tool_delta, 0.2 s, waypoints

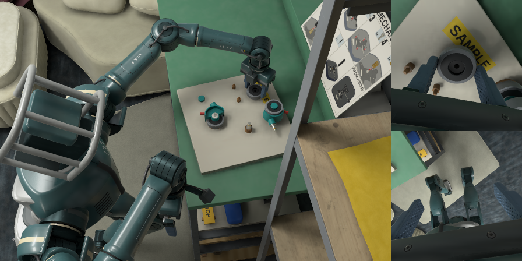R -83 1047 444, 0 100 0, -11 0 -99, 110. L 167 1290 992, -1 100 0, 76 1 -65, 59. Base. Camera 1337, -3 84 54, 100 3 0

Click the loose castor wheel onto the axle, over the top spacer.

R500500500 L486499470500500499489 B500500501
